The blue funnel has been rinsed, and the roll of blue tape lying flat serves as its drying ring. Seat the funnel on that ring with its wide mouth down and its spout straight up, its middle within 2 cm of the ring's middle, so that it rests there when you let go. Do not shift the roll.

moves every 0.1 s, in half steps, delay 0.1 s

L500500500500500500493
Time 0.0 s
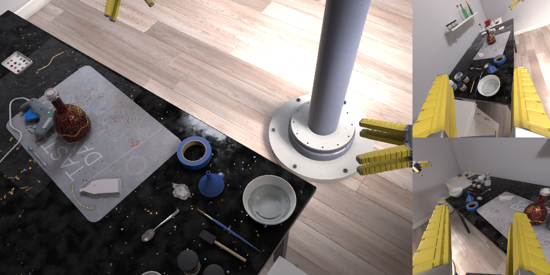C557 R410709510517526405404525489110e456696633 L560705371405523521529535589110e682703413

L486506502502498498500
L467514507503494491485
L442522515506488487500
L426530520507484483488
L414536522509482480500
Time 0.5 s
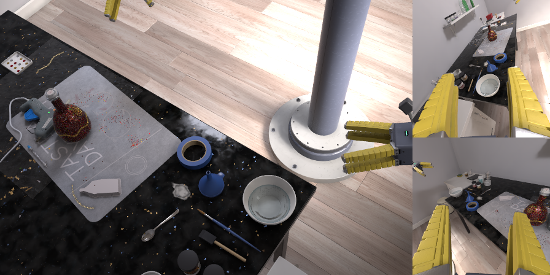C557 R410709510517526405404525489110e456696633 L554708373406528518527531591096e679703412

L408538523509482478491
L407540525508482476500
L406542523508480476491
L406542523508480476500
L406542523508480476491e406512483
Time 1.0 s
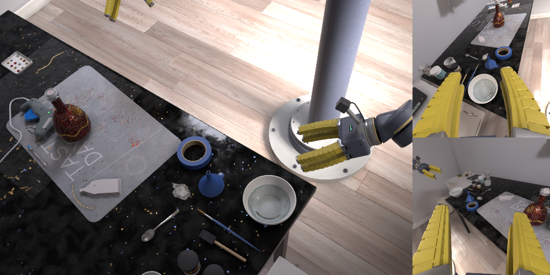C557 R410709510517526405404525489110e456696632 L528719379411546505515519597074e663702405

L406542523508480476500
L406544523508480476490
L408546521508480476500
L408548521510480476490
L410548518508480476500
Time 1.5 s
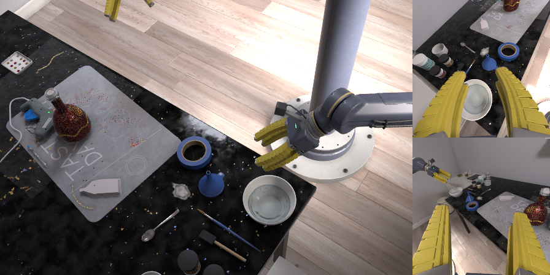C557 R410709510517526405404525489110e456696632 L504730385423563495501509600056e637705402

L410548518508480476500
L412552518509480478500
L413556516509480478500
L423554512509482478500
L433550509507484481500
